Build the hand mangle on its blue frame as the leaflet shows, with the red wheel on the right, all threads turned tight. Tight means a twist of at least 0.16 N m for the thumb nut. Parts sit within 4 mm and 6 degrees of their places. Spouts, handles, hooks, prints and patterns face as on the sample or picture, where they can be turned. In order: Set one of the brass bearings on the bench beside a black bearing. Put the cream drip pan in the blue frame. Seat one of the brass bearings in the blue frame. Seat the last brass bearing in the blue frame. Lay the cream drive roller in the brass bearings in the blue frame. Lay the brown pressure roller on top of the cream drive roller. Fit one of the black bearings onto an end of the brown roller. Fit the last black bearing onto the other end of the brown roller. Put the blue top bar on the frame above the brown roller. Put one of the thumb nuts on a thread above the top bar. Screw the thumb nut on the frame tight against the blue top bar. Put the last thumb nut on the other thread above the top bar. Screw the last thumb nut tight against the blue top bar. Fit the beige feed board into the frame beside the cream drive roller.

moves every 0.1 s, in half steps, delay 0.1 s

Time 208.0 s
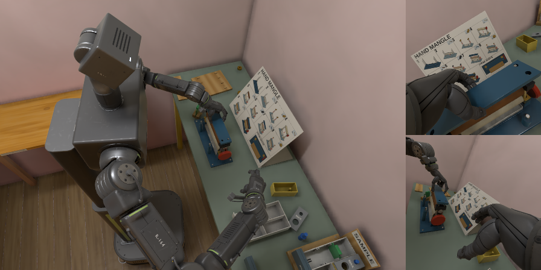C557 R546738351486590541548470582067t513500605i520579606m505579606r492534555l482533550e491693262 L522756437506597477405499470046t513490605i520431605m506431605r492465547l482465542e429722475

L498504501504500499500
L496506501
L496508500
L497510499
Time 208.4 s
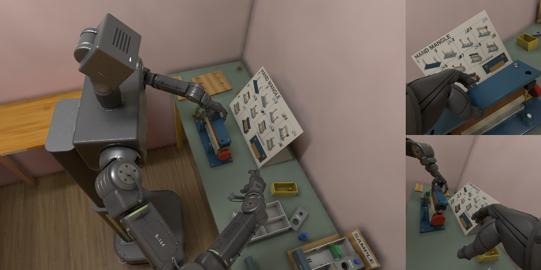C557 R546738351486590541548470582067t513500605i520579606m505579606r492534555l482533550e491693262 L522757438507597478405500470046t513490605i520431605m506431605r492465547l482465542e429722474

L497510499
L497510499
L498508501
L498504501
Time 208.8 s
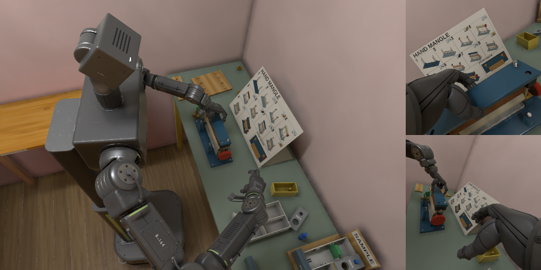C557 R546738351486590541548470582067t513500605i520579606m505579606r492534555l482533550e491693262 L522759438507597479405500470046t513490605i520431605m506431605r492465547l482465542e429723474

hold
hold
hold
L497498499
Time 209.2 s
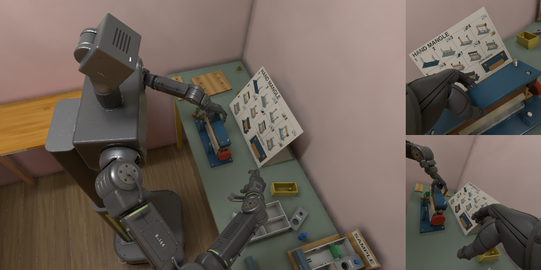C557 R546738351486590541548470582067t513500605i520579606m505579606r492534555l482533550e491693262 L522760438507597479405500470046t513490605i520431605m506431605r492465547l482465542e428723473

hold
hold
hold
hold
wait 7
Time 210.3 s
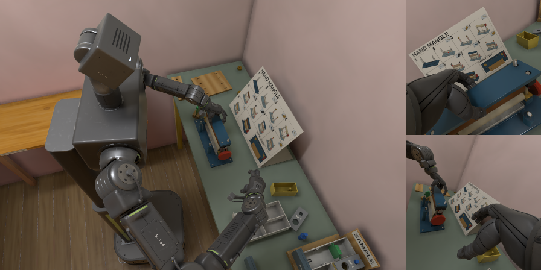C557 R546738351486590541548470582067t513500605i520579606m505579606r492534555l482533550e491693262 L522760437507597479405500470046t513490605i520431605m506431605r492465547l482465542e428723473

hold
hold
hold
Lt504463488i497520496r500499500
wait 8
Lt503472493i500515498m500514497
Lt501490499i500505500m500505499
Lt500501500i500499500m500499500
Lt500501500
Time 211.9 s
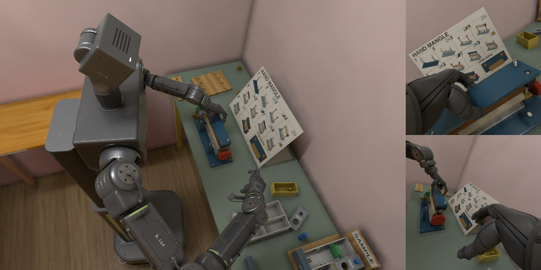C557 R546738351486590541548470582067t513500605i520579606m505579606r492534555l482533550e491693262 L522760437507597479405500470046t513490605i519431605m505431605r492464547l482465542e428723473

L498500501t500501500i499498500m500498500
Lt500501500i499498500m500498500
L498500501t500505499i500494500m500494500r500501501l500501501
Lt500511499i501489500m500490500r500502503l501502502
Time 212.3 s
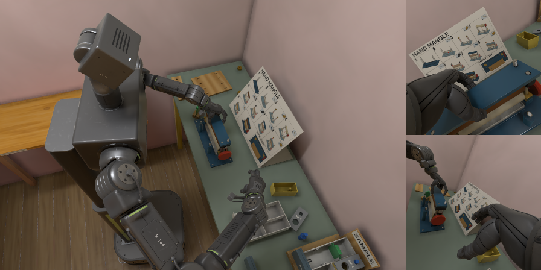C557 R546738351486590541548470582067t513500605i520579606m505579606r492534555l482533550e491693262 L522760438507597479405500470052t513493605i518428606m505428605r492464547l482465542e428723473

Lt500509500r500501505l500501504
Li501496500m500496500r500501504l500501503
Lt500501501i501501500l500501505
L496492501t500499500m500501500r500500502
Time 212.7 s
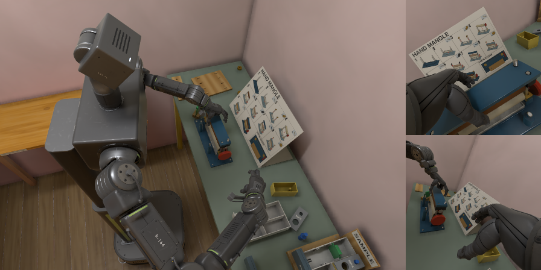C557 R546738351486590541548470582067t513500605i520579606m505579606r492534555l482533550e491693262 L522760438507597479405500470071t512502604i519418606m505419605r492466551l482466546e428723473

L495484504r500500502
L494474513502498499500
L493464526505498496500r500500502l500500501
L490458547510496492500
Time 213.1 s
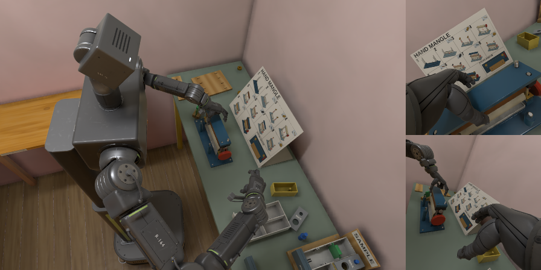C557 R546738351486590541548470582067t513500605i520579606m505579606r492534555l482533550e491693262 L522758438507598479405500470069t512501604i520420606m505420605r492466553l482468549e428722474

L488456569515494488500r500500502
L485460596520490484500
L484466615524488480500
L486478632526488479500
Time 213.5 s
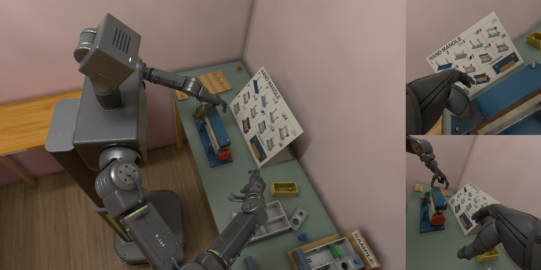C557 R546738351486590541548470582067t513500605i520579606m505579606r492534555l482533550e491693262 L521752446512598484406506468069t512501604i520420606m505420605r492466555l482468550e424717479

L489486639527488481500
L494496641526486484500e458464514
L498502640525486486500
L501508626520488490500
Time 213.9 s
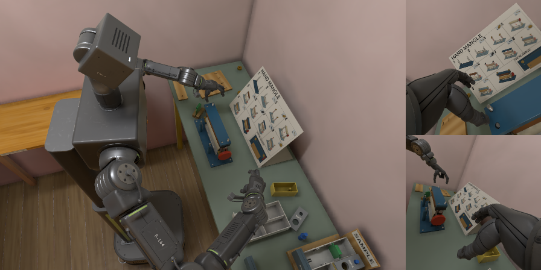C557 R546738351486590541548470582067t513500605i520579606m505579606r492534555l482533550e491693262 L520748470524597500410522463069t512501604i520420606m505420605r492466556l482468550e415709483

L502510606517490494500
L501508581511492496500
L500504556507494497500
L499502532506496498500
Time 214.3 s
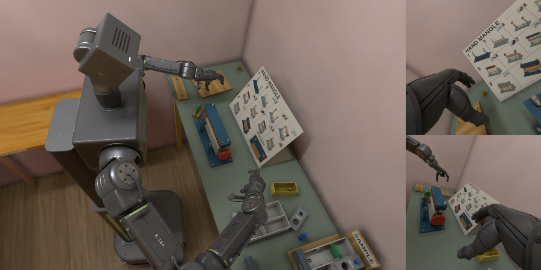C557 R546738351486590541548470582067t513500605i520579606m505579606r492534555l482533550e491693262 L521750487528596510413529461069t512501604i520420606m505420605r492466556l482468550e413706484

L499500515
hold
hold
hold
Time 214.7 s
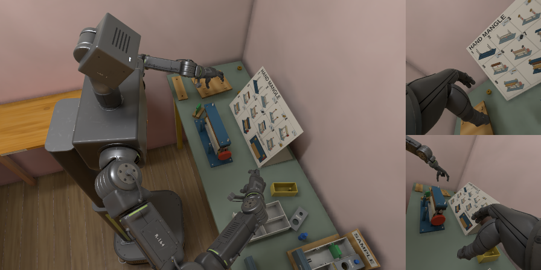C557 R546738351486590541548470582067t513500605i520579606m505579606r492534555l482533550e491693262 L521750493529595513414531460069t512501604i520420606m505420605r492466556l482468550e413707484

B500501499
B503505489
B507514472
B511522456
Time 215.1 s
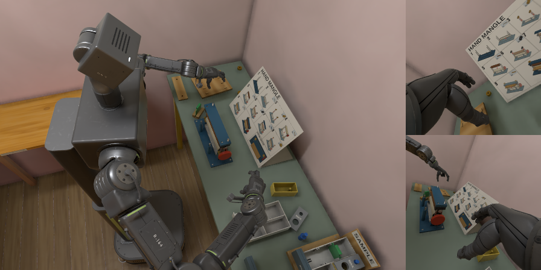C557 R546738349487590541550470581067t513500605i520579606m505579606r492534555l482533550e490693263 L524750491529595513413532462069t512501604i520420606m505420605r492466556l482468550e415707485

B513526447
B513526447
B511522456
B507515471
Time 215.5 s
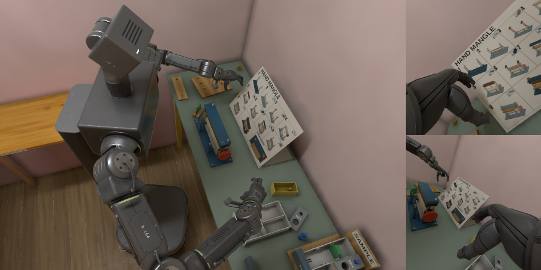C557 R547738343493590542562471573067t513500605i520579606m505579606r492534555l482533550e478693265 L548751487530595508408531475069t512501604i520420606m505420605r492466556l482468550e437707496

hold
hold
hold
hold
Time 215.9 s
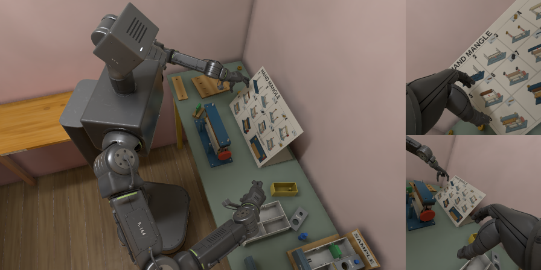C557 R547738341495590543565470570067t513500605i520579606m505579606r492534555l482533550e473692266 L552750485531595507408531478069t512501604i520420606m505420605r492466556l482468550e445707499

hold
L501502513499498498500t500498500m500501500
L496500523501498497500t500494500i500503500m500505500
L489498538502494493500t500494500
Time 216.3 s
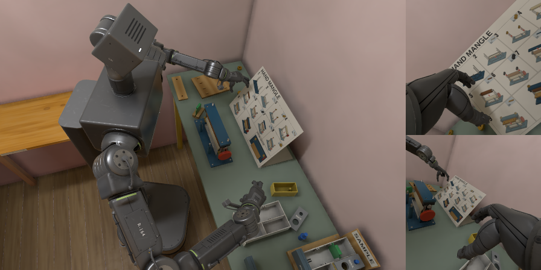C557 R547738341495590543565471570067t513500605i520579606m505579606r492534555l482533550e474693266 L552750485531595507408532478067t513500604i520420606m505421605r492466556l482468550e445707498

L485498555503492492500t500495500i500503500m500505500
L485502574503488490500i500503500m500504500
L489510590503486490500i500503500
L496524596502484495500i500503500
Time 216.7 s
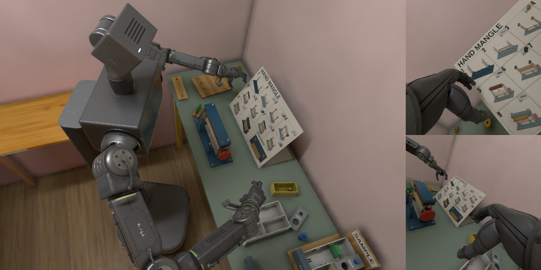C557 R547738341495590543565470570067t513500605i520579606m505579606r492534555l482533550e474693266 L550750495535593510410536474057t513495604i520424606m505427605r492466556l482468550e441707498

L503540593500482500500t500497500i500499500m500501500
L514556580497482508500t500492500i500502500m500504499r500500499l501499499
L523568566493482515500t500500501m500499500r499500500l501500500
L533578552490484523500t500502500m500499500e584496513
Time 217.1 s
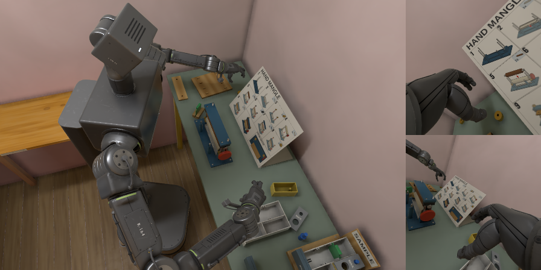C557 R547738341495590543565470570067t513500605i520579606m505579606r492534555l482533550e474693266 L551756508534593512413536467053t513492604i520425606m505428605r492466555l482467550e442708497

L539586541488484530500
L539586534487486533500
L537584529485488534500r501500500
L530578523486490531500
